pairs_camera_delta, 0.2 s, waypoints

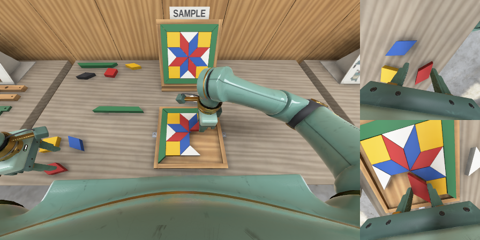R 83 17 470, -1 49 87, 0 -87 49, 37. L -439 132 414, 1 48 88, 27 84 -46, 56. Base. Camera 485, 0 -48 -88

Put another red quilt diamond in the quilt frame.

R: position x=+0 y=+0 z=+0 grip=-10 | L: position x=-21 y=+22 z=-5 rotation rx=-0.3 ry=-0.5 rz=-0.3 | base forward=+0 left=+0 turn_left=+0.0
